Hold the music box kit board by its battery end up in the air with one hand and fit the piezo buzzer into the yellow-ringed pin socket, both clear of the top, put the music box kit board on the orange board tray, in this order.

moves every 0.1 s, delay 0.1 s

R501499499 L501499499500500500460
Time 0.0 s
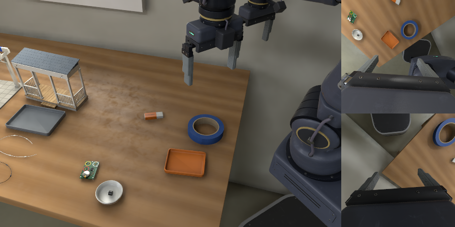C541 R560620475500600500414500448110e634538461 L518596397500600500586500552110e574530343

L499501499500501500460
L494505498500502500460
L485512497500504500500
L474519495500506500465
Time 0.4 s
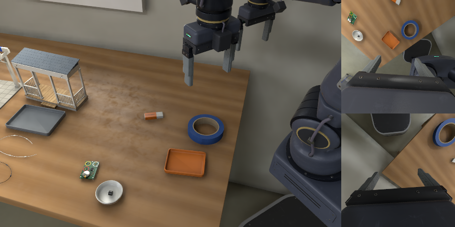C541 R560620475500600500414500448110e634538461 L516598396501600500587500550087e573530343

L464527494500508501500
L457532493500510501500
L454535492500511501500
L453535491500511501500
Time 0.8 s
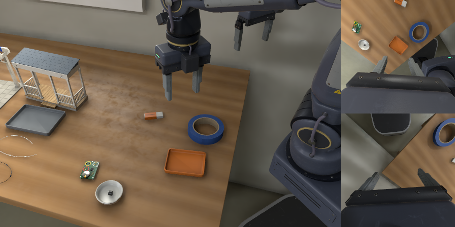C541 R560620475500600500414500448110e634538461 L499610394501600500592500539060e563529351

L454535491500511501500
L454535492500511501500
L454535492500511501500
L453535492501511501500
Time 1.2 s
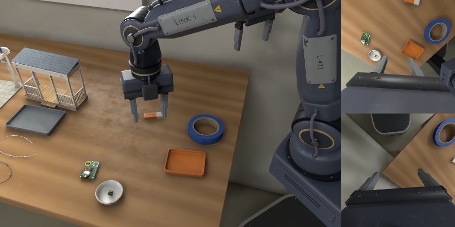C541 R560620475500600500414500448110e634538461 L479625391501600499597500523060e547531363

L454534492501510501500
L453534493500510501500
L454535493500511501500
L453538493500512501500
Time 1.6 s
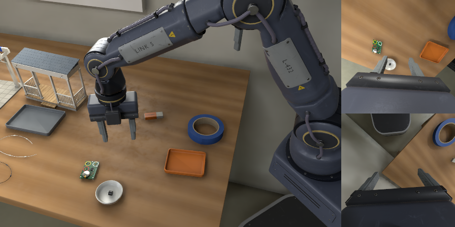C541 R560620475500600500414500448110e634538461 L459640388501600500600499508060e528541372

L456537493500511501500
L462532495501509501500
L473523496501506501500
L484515497500504501500
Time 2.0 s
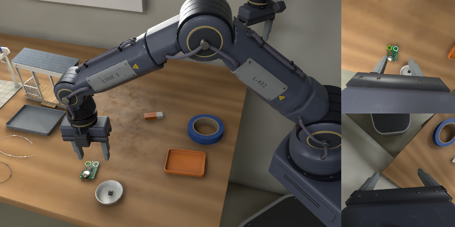C541 R560620475500600500414500448110e634538461 L442655385501600500600499493060e511557376

L492507499
L497502500
hold
hold
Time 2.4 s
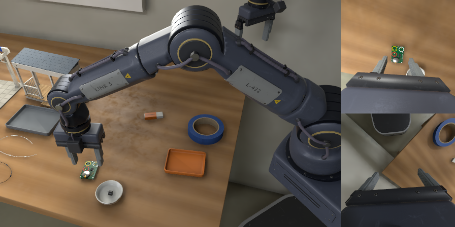C541 R560620475500600500414500448110e634538461 L438659384500600500600500491060e507563376

hold
hold
R502499500
R503499500 L502497499
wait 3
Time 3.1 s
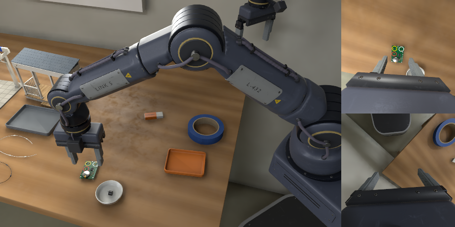C541 R561620475500600500414500448110e634538461 L438658384500600500600500491060e507562376

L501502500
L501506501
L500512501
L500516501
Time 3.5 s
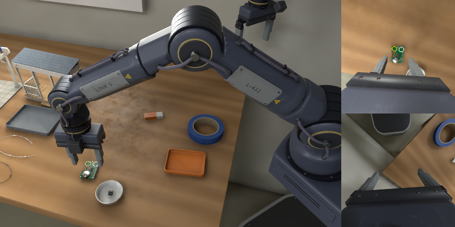C541 R561620475500600500414500448110e634538461 L438659384500600500600500491060e507563376

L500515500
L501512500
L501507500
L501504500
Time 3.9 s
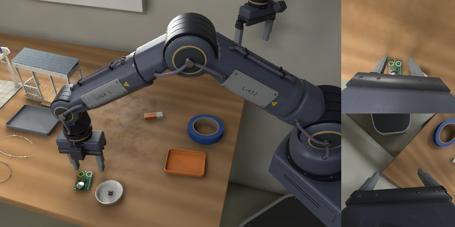C541 R560620475500600500414500448110e634538461 L438666385500600500600500491060e505566376

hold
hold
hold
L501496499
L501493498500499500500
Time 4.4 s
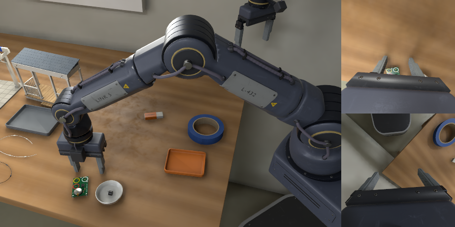C541 R561620475500600500414500448110e634538461 L438667385500600500600500491060e504567377

L500490492500496500500
L497489485500492500500
L495491475500487500500
L494495470500485500500
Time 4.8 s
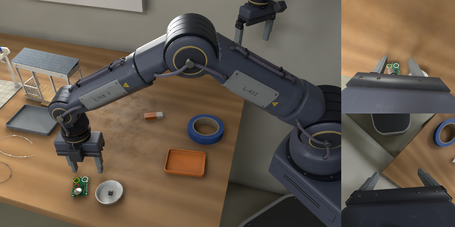C541 R561620475500600500414500448110e634538461 L437664382500600500600500497060e505566375

L495501474501487500500
L497505483500491501500
L499508492
L500509497500499500500
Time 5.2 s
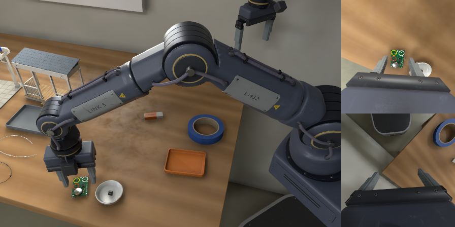C541 R560620475500600500414500448110e634538461 L434664372500600500599500515060e504568372

L501506499
L501503499
hold
hold
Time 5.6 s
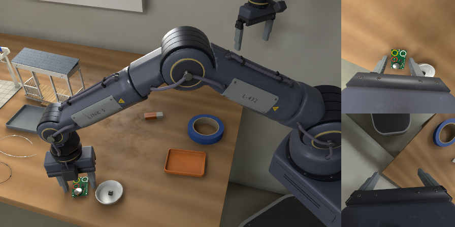C541 R560620475500600500414500448110e634538461 L434667371500600500599500516060e503570371

hold
L501499500500500500460
L501499500500500500460
L502499500500500500460
L502498500
hold
L501499500500500501460
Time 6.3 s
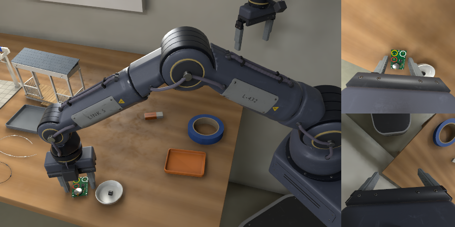C541 R561620475500600500414500448110e634538461 L434667371500600500599500516049e503570371

L501499500500500501490
L501499500500500500490
L501499500500500500490
hold
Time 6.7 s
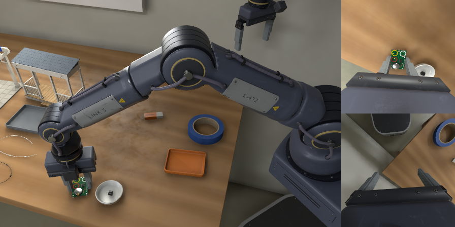C541 R561620475500600500414500448110e634538461 L434667371500600500599500516039e503570371

hold
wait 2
L501492499500498500500
L502485500500496500500
L505476504500490500500
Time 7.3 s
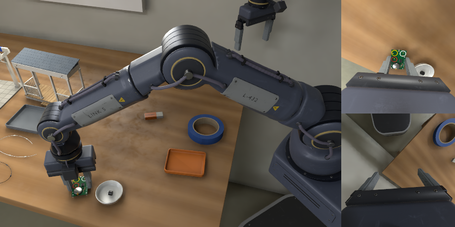C541 R560620475500600500414500448110e634538461 L434666371500600500598500518039e503569371

L510472510500483500500
L518478519500478500500
L526487527500475500500
L532495533500474500500
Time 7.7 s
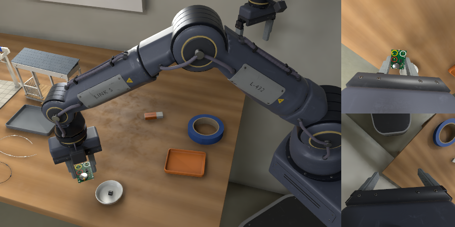C541 R561620475500600500414500448110e634538461 L440657377500600500590500543039e508561374

L533498534500474500500
L534499536500473499500
L534498537500473499500
L534498536500473500500
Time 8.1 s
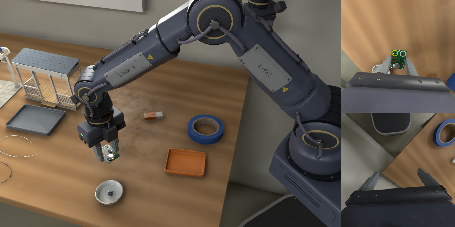C541 R561620475500600500414500448110e634538461 L453656391500600500567500574039e516552381

L535499536501473500500
L534499535501474500500
L533499536500474500500
L534498538500473500500
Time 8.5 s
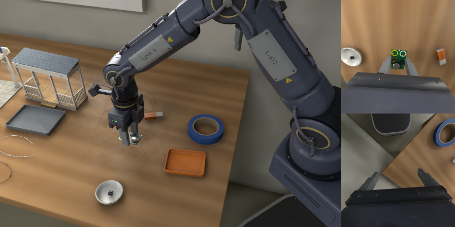C541 R561620475500600500414500448110e634538461 L467656407500600500534500594039e523546388

L535498537500473499500
L536499537500472499500
L534499536500473500500
L533499535500474500500
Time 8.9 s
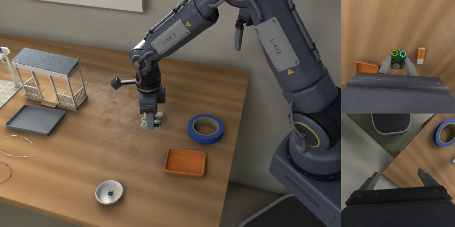C541 R561620475500600500414500448110e634538461 L481656422500600500495500600039e531542397

L533499535501474500500
L534499536500473500500
L535499537500472500500
L532502534500474500500
